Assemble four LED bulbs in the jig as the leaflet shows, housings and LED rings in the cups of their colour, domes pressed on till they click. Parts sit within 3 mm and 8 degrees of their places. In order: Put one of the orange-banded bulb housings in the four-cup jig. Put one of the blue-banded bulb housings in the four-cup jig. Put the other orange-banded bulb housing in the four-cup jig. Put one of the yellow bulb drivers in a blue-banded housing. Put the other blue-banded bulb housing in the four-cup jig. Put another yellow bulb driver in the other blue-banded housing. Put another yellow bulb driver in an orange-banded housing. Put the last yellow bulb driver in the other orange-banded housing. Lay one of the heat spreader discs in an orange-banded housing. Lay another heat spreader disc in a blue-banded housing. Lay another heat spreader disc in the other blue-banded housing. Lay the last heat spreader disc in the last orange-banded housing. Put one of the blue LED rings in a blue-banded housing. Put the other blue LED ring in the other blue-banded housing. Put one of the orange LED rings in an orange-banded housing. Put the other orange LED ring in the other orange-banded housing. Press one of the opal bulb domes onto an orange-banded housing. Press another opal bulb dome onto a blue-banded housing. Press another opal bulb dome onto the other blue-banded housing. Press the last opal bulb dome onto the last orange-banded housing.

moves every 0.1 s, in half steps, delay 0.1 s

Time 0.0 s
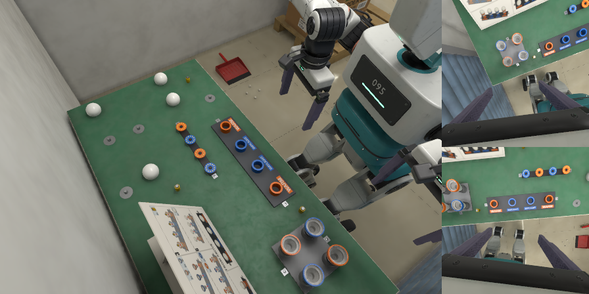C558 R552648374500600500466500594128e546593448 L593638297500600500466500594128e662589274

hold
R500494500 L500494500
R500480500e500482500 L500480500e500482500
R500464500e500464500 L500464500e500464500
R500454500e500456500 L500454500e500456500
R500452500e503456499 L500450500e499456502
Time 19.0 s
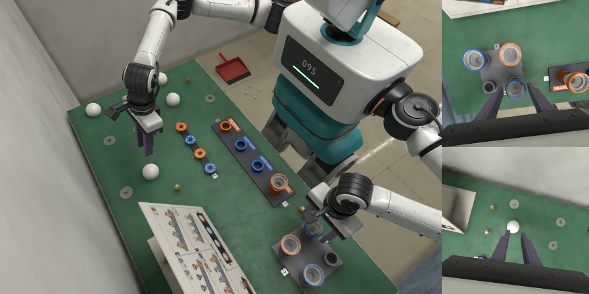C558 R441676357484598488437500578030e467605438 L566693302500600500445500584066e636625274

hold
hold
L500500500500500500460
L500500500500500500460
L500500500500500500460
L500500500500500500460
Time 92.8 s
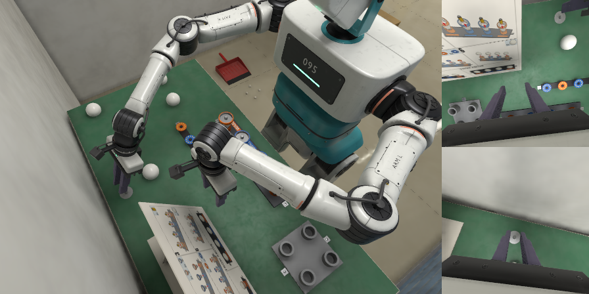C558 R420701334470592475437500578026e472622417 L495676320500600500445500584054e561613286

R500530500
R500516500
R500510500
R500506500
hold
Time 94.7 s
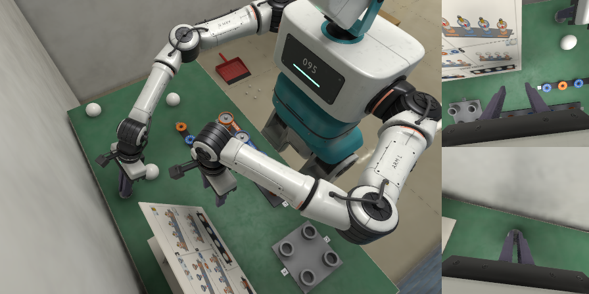C558 R420703334470592476437500578010e472623416 L494676320500600500445500584054e561613286

R522430510500496500500
R545430522500492500500e483440549
R568438534501488498500
R584454543501486498500
R592470545501486498500
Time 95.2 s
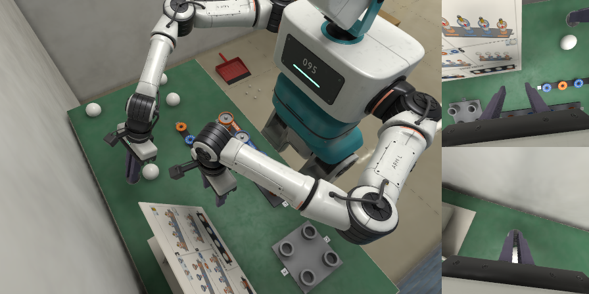C558 R435686341471592473431500572010e468608432 L495676320500600500445500584054e561613286

R597484546502484497500
R598490547502484497500
R601494543501484498500
R603496540501484498500
R605498532501482498500e504482519
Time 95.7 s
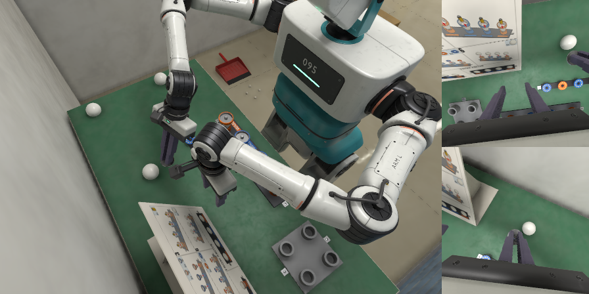C558 R462683354476592469421500561010e467603446 L495676320500600500445500584054e561613286

R607496522501482498500
R609496511501482498500
R610498502501482498500
R610498492501482498500
R608496484501482498500
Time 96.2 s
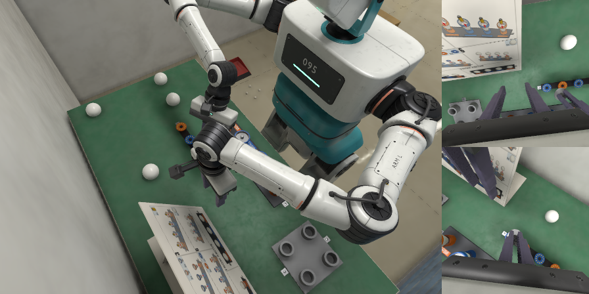C558 R492682356481592466412500547010e468599441 L494676320500600500445500584054e561613286

R607496474501482498500
R605496466499484497500e520488418
R603496459499484497500e529486411
R602496456500482500500
R600498455500482500500
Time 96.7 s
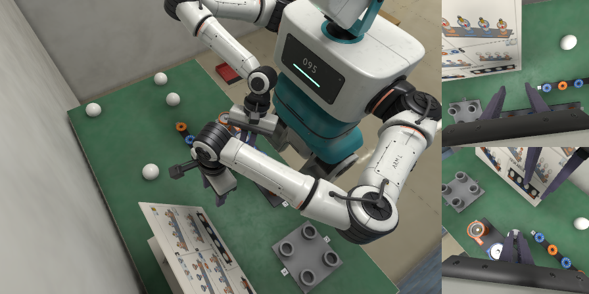C558 R521681347487592464405500532010e475595417 L494676320500600500445500584054e561613286

R597498456498484499500
R587500461498486499500
R571502467498488499500
R551506476499492497500
R533508486499494497500
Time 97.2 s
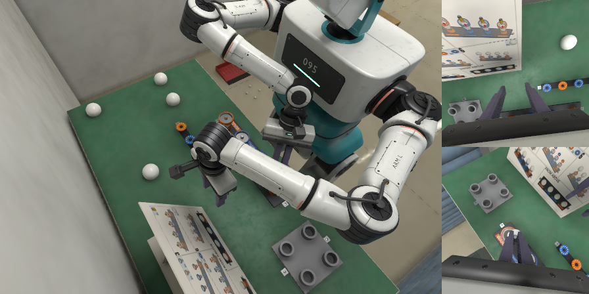C558 R543681337492592463402500521010e486597399 L495676320500600500445500584054e561613286

R514506493
hold
R500500500
hold
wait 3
R500516500499500502500
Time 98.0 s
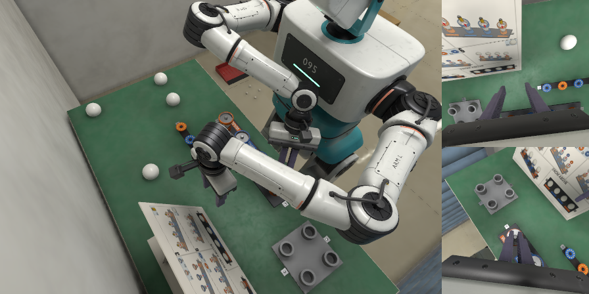C558 R545682336493592462402501519010e487598398 L494676320500600500445500584054e561613286

R500530500498500503500
R500532500
R499526502
R499520502
R500514500500500500510
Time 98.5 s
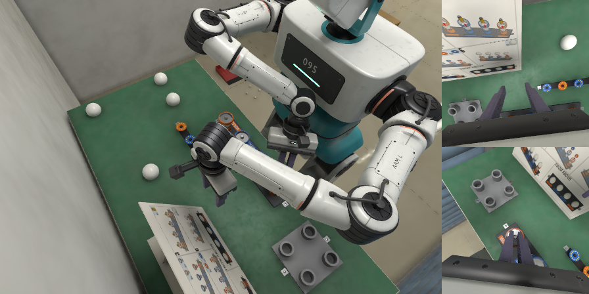C558 R545689336492592461402500519010e488601395 L494676320500600500445500584054e561613286

R500506500500500500504
R500502500
hold
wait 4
R500498500
R500492500503500499500
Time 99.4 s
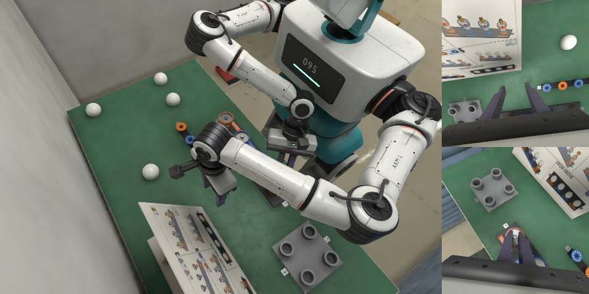C558 R545690336492592461402500519014e488602395 L494676320500600500445500584054e561613286

R500482500
R499472502500502500539
R489456510501504498500 L497492505
R474444521504508498500 L491486511
R454448542508514498500 L486484515
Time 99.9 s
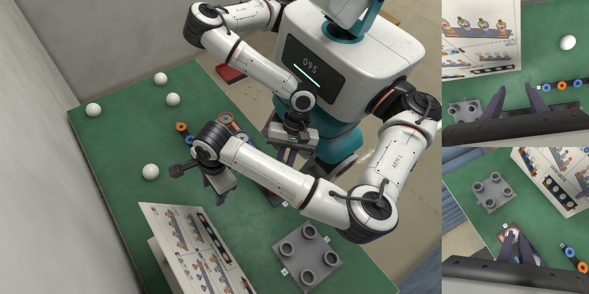C558 R542680338492593464403500523014e486596400 L494674321500600500445500584054e560612287

R434462558511520498500 L484488518
R424478566511522498500 L478496526
R421490571512524496500e461488582 L471504534
R422496573513526494500 L471508541
R425498576512526496500 L475512543
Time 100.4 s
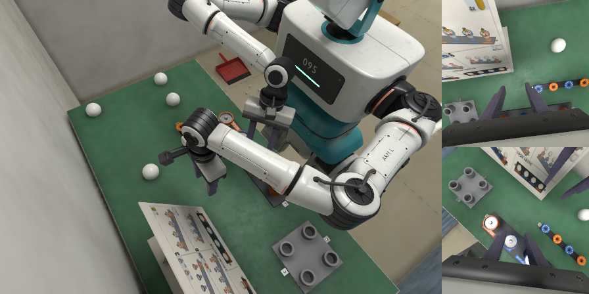C558 R522674356489596476410501543053e475592422 L487674329501600500445500584054e553612293

R432500580512526496500 L477514547
R438500586513526494500 L481516547
R443500589512526493500 L495516549
R448500592512526493500e492504604 L507516552
R455498595512526493500 L514516552
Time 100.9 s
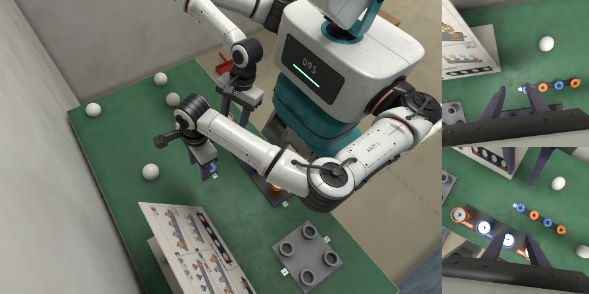C558 R505674381491599488423501564053e469595450 L484678343501600500445501584054e546614301

R462498597510526492500 L516520549
R465500599511524490500 L518528542
R468502598511524490500 L519534536
R473504587509522494500 L517538530
R478506571508518495500e529520573 L514538523
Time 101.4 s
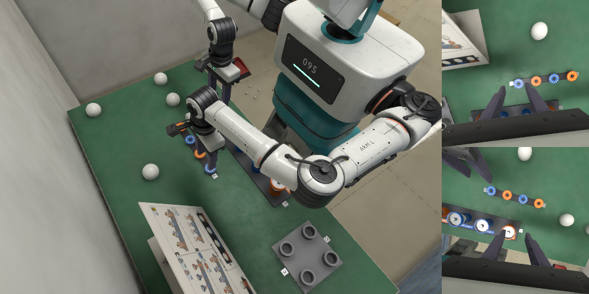C558 R496674407498600497440501580053e474603480 L489686354500600500445500584054e544618303

R482508550506512494500 L509538515
R488510533504508498500 L505538510
R495508516503504499500 L503532507
L502524504
L502520501
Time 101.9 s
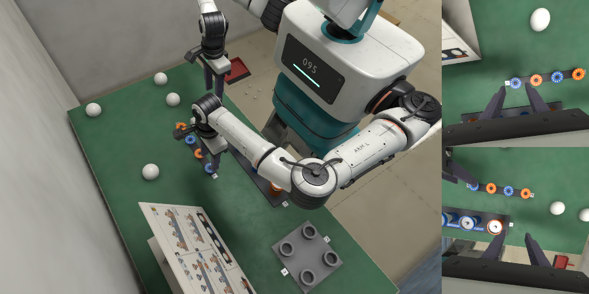C558 R493676415500600500445500584053e478606488 L491695357500600500445500584054e544623304

L500518500
L500510500
hold
hold
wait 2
L498518499
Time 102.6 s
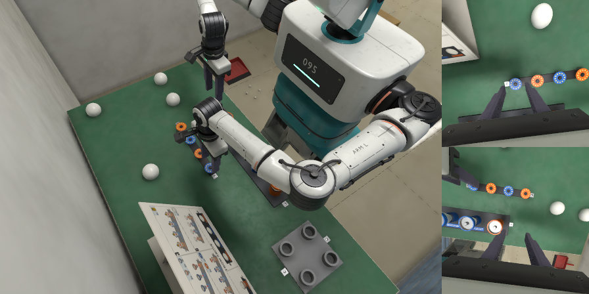C558 R493676415500600500445500584053e478606488 L491698357500600500445500584054e544624304

L498536499499500502500
L500536500
L500524500
L500516500
L500512500
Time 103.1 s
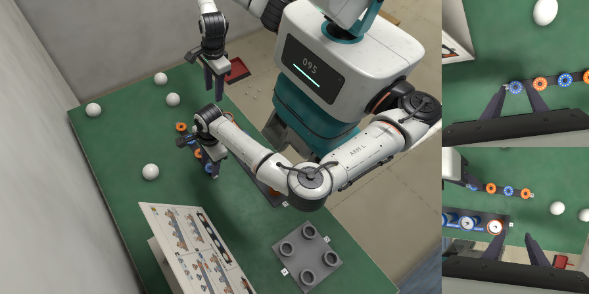C558 R493676415500600500445500584053e478605488 L490705357500600499445500584054e544628305

hold
hold
L500500500502500501460
L500500500500500500460
L500500500500500500460
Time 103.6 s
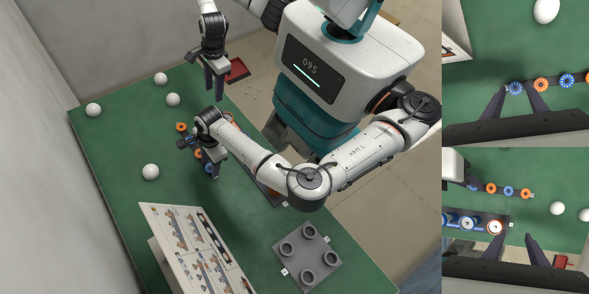C558 R493676415500600500445500584053e478605488 L490706357499600500445500584054e544628305

hold
hold
L500500500500500500490
R497498501 L500500500500500500490
R494492498 L500500500500500500490
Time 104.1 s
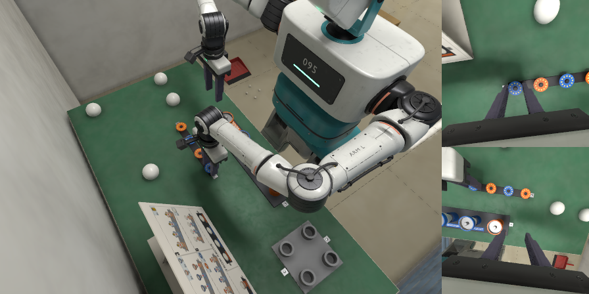C558 R493676415500600500445500584053e478606488 L490706357499600500445500584039e544628305

R489486495
R483486494
R475488494
R468496491 L500498500
R460504488 L500494500
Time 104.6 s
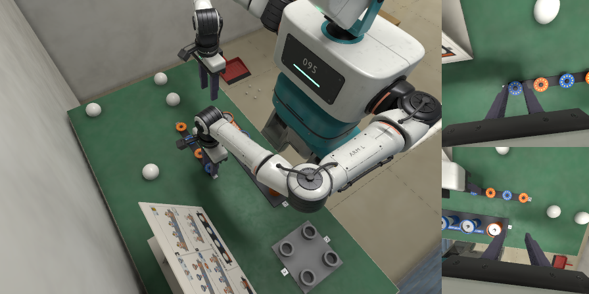C558 R487672413500600500445500584053e478605487 L491706357499600500445500584039e544628305

R456510483 L498484499
R456512476 L500470500
R458514473 L507452500
R460516470e486492470 L516436501
R470516462 L538430501
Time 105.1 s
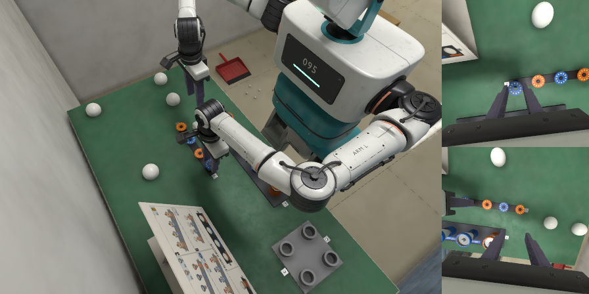C558 R475676406501600501445500584053e474605481 L492695357499600500445499584039e544622303

R480516454 L561434501
R488518449 L579452503
R490518449 L590468504
R495526456 L596480502
R498534463 L596490502
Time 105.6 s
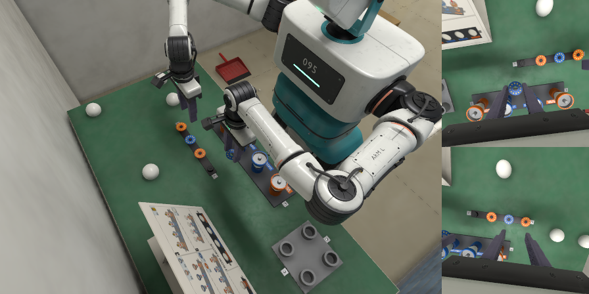C558 R471682393500600501445500584053e469605467 L514683358498600500445499584039e553616293

R499540468 L586498503
R498540473 L573502502
R499538483 L553506503
R499536490 L534508503
R500532496 L516506501
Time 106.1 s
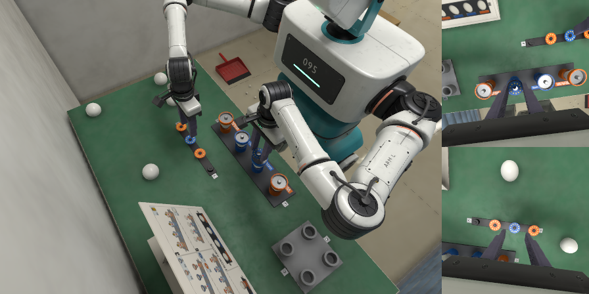C558 R471693387500600501445500584053e467609460 L531684358499600500445500584039e558616288

R500524496
R499520497
R498516499e499500497
R500508500
R500502500
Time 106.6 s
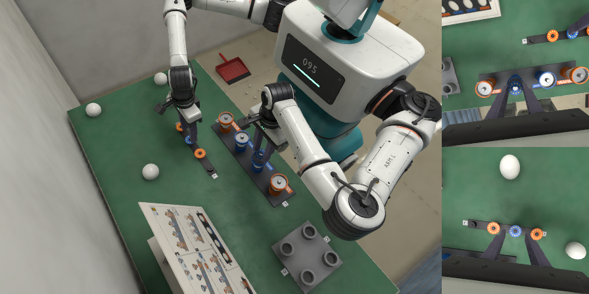C558 R471698386500600500445500584053e466610458 L531684358499600500445500584039e558616288

hold
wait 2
R500518500 L500508500501500498500
R500536500499500502500 L500516500
R500536500 L498516499
R502526501 L498512499
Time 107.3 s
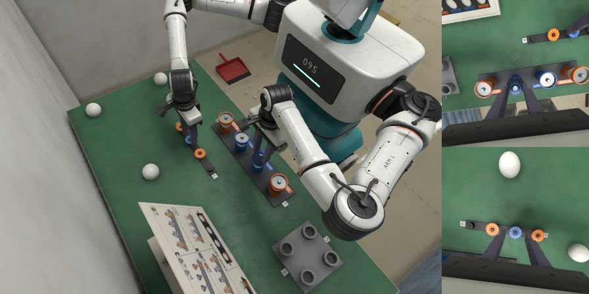C558 R471703386500600500445500584053e466613458 L532686358500600500445500584039e558618288

R500516500 L500514500
R500512500 L500518500
L500512500
hold
hold
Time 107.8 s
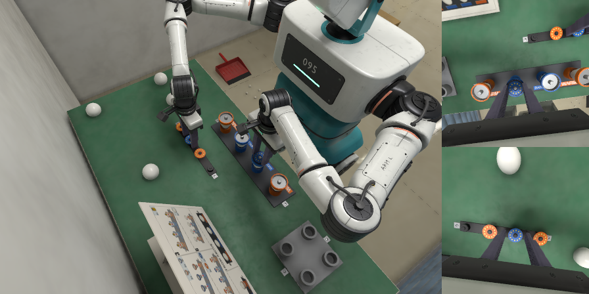C558 R471706386499600500445500584053e466614457 L531689358500600500445500584039e558620288

R500500500500500500460 L500500500500500500510
R500500500500500500460 L500500500500500500509
R500500500500500500460
R500500500500500500460
hold
hold
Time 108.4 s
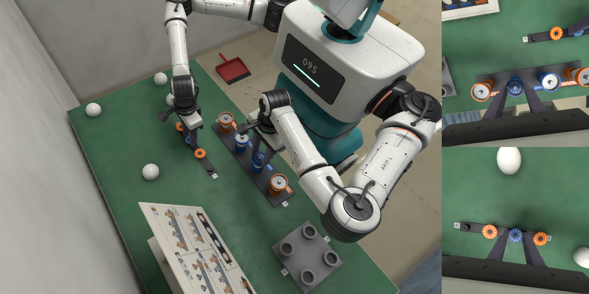C558 R471706386499600500445500584039e466614457 L531689358500600500445500584048e558620288

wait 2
R500498500 L500498500
R500494500501500498500 L499494502
R500484500 L499486502
R500472500 L498476499498500499506
R503450502 L494460491
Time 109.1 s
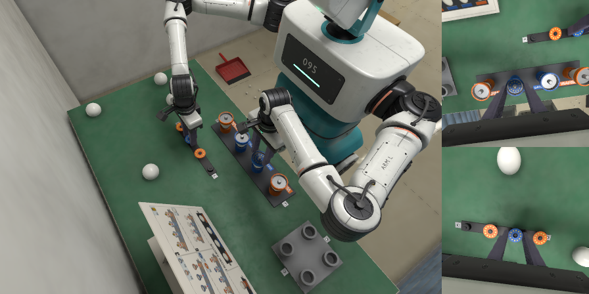C558 R471704386500600500445500584039e466613458 L531687358500600500445500584048e557618288

R511434505 L485448483
R530428510e508460522 L471450464
R552432519 L455460447
R572452525 L446474436
R586474525 L443486433
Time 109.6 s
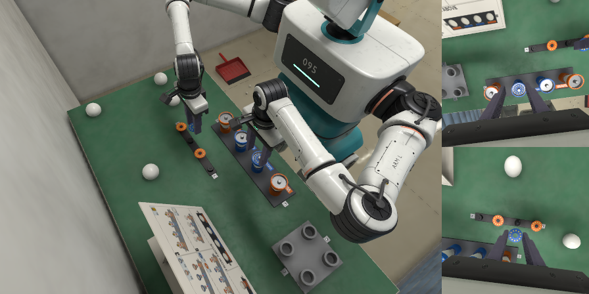C558 R480686389499600500445500584039e468604463 L523675349501600500445500584054e562613285

R594486513 L442494432499500502500e518496488
R597490493 L443500433e513496491
R595492471 L449504439
R586494455499500497500 L459506450
R573498454e504482412 L471510464
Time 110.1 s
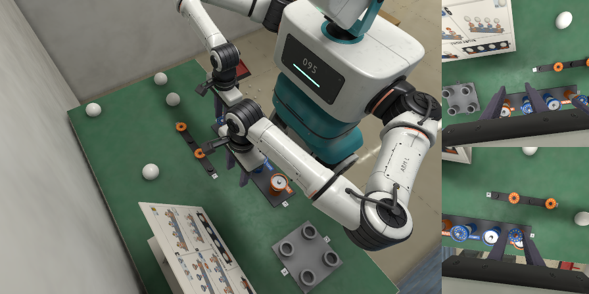C558 R506682388499600500445499584039e468600448 L508674331501600500445500584054e565613283

R559500457 L482510479
R541506467 L491506492
R525510480 L497502498
R510508492
hold
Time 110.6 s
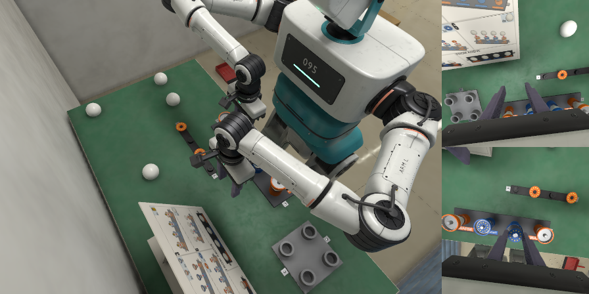C558 R518684379500600500445500584039e469599434 L505676327500600500446500584054e565614283

R500500500
hold
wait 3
R500514500
R500526500
R498526499499500502500
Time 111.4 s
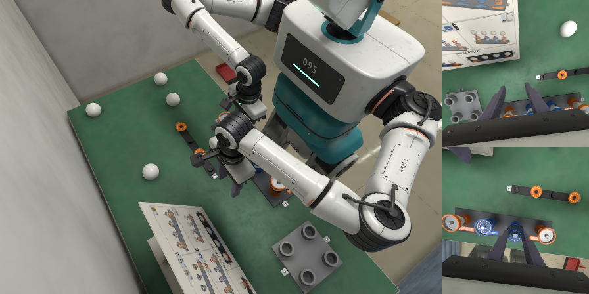C558 R518686379501600500445500584039e469600433 L505676327500600500445500584054e565614283

R500522500499500502510
R500512500500500500509
R500504500
hold
hold
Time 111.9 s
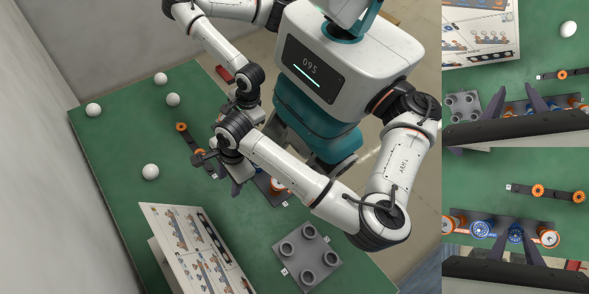C558 R518690379500600500445500584049e469602433 L505676327500600500445500584054e565614283

hold
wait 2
R500496500
R500492500
R500486500
R497478501500500500506
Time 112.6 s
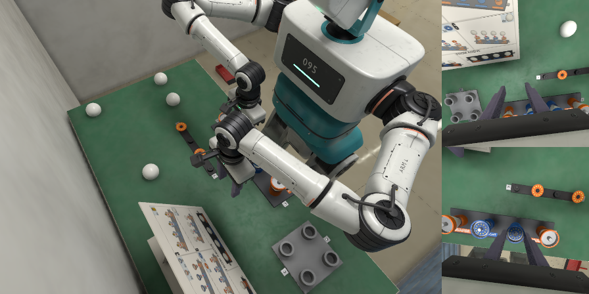C558 R518688379500600500446500584048e469601433 L505676327500600500445500584054e565614283

R475474510
R447474520
R424486529
R409498534e498508584
R404506538e502510585
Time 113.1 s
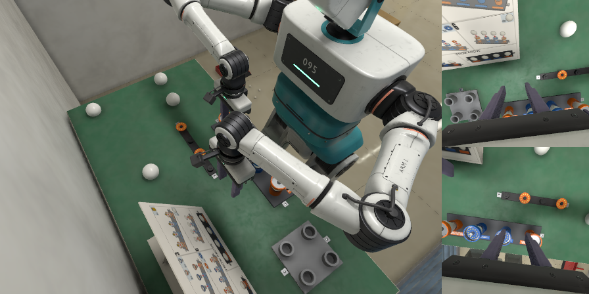C558 R502683385500600500445501584054e467601451 L505676327500600500445500584054e565614283

R404510538
R406514539
R407516538
R408522536
R411530535
